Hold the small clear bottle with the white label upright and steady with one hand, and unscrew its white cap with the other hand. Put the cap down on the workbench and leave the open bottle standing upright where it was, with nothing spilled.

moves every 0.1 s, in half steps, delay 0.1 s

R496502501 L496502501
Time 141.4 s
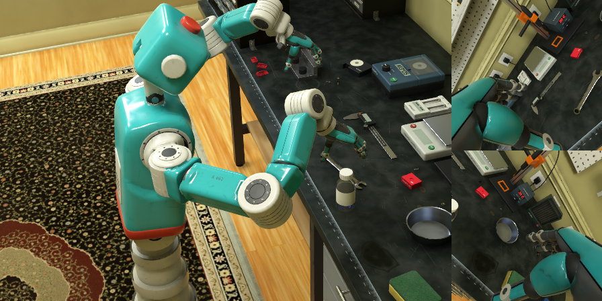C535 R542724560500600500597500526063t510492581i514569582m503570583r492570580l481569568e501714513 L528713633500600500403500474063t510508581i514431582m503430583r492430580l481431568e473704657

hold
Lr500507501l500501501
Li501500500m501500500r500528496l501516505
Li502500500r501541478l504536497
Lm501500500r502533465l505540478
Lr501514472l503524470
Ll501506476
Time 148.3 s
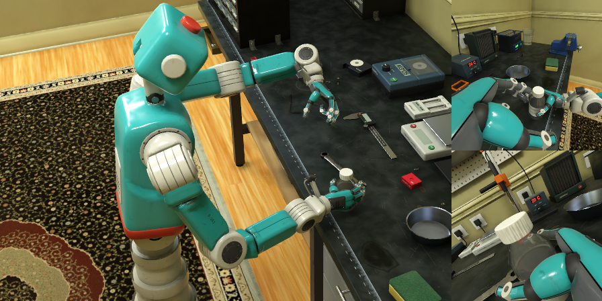C535 R551774600530511595595497470050t510501582i514560583m503561583r492561580l481562571e478769544 L535742623463560429412500547049t510499582i515439583m504440583r494474544l486475539e481729649

Rt500504500i500496500m500495500r500495500
Rt500505500i500496500m500495500r500495500l500501500
Ri500496500m500495500r500495500
R498502498t500504500i500496500m500495500r500495500
Rt500499500i500495500m500495500r500495500
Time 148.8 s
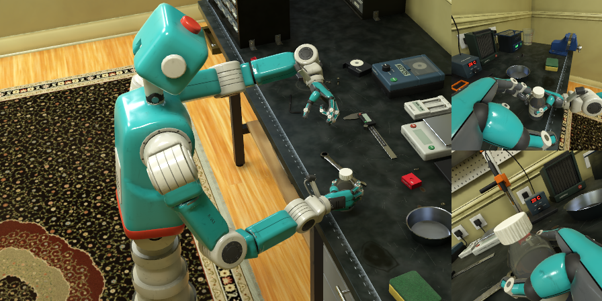C535 R551774600530511595595497470036t510507582i514554583m503553583r492553580l481556572e478769544 L535742623463560429412500547049t510499582i515439583m504440583r494474544l486475539e481729649

Ri500495500m500495500r500495500
Ri500494500m500495500r500495500
Ri500494500m500495500r500495500
Ri500500499m500495500r500495500
Ri500501500m500495500r500495500
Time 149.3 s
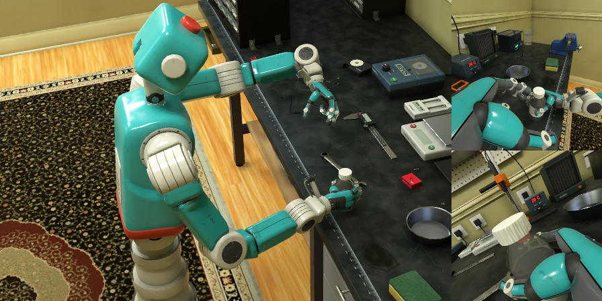C535 R551774600530511595595497470031t510505582i514547583m503545583r492546580l481556572e478769544 L535742623463560429412500547049t510499582i515439583m504440583r494474544l486475539e481729649

Ri500502500m500495500r500500499
Rm500495500r500500499
Rm500495500
Rt500512499i500494499m500497499r500499500
Rt503534490i500482495m500493496r500496499l500499500
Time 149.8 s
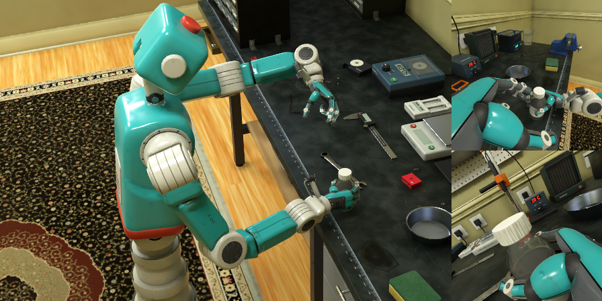C535 R551774600530511595595497470029t510505582i514549583m503540584r492545580l481556572e478769544 L535742623463560429412500547049t510499582i515439583m504440583r494474544l486475539e481729649

Rt506547474i499474488m501487491r501493498l501498500
Rt506544472i499474487m501484490r501490497l500497500
R498494498t505539476r501490497l500497500
R496486501t505536479i499478490r501491497l500496500
R487472508502492500500
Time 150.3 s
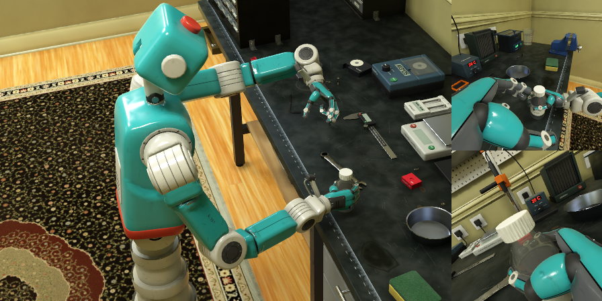C535 R551773600530511595595497470012t511517579i514541580m502537581r492542579l482553572e478769544 L535742623463560429412500547049t510499582i515439583m504440583r494474544l486475539e481729649

R474460520504482497500t504537478r500492497l500497500
R462458531504474497500e511496488
R451466541504472497500t504538476m501488493l500497500e507496495
R444474548504472497500e508496497
R442482550506474497500
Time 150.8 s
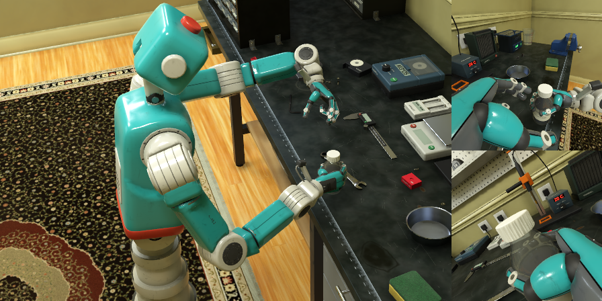C535 R542764608512507599599496488013t512516579i514541580m502536581r492541579l482551572e478769542 L535742623463560429412500547049t510499582i515439583m504440583r494474544l486475539e481729649

R448488545504476497500t504538477i499480491l501497500
R458492536504478497500
R471496522502482498500
R484500512502488500500
R491502505
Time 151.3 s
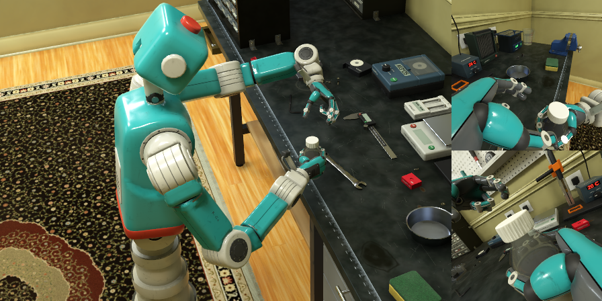C535 R531762617493505600600494507013t512516579i514541580m503536580r492540579l482550572e480768541 L535742623463560429412500547049t510499582i515439583m504440583r494474544l486475539e481729649

R494502501500498500500
hold
hold
hold
Rt503538477i499481492m501489494r501492497l500497500 L490510487
